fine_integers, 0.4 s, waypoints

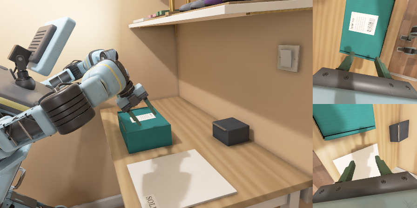R 565 -180 183, 47 -1 -88, 88 -1 47, 60. L 547 172 191, 23 -24 -94, -97 3 -25, 60. Base. Camera 374 -1034 504, 25 92 -30, 95 -29 -9
56460,-17995,18308,19596,19305,4840,5958,54666,17229,19132,-21179,22499,-5351,6009,0,0,0

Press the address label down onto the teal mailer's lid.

56464,-18014,18284,19602,19304,4833,5958,54014,21752,19705,-21180,22507,-5283,6009,-7,-23,-2
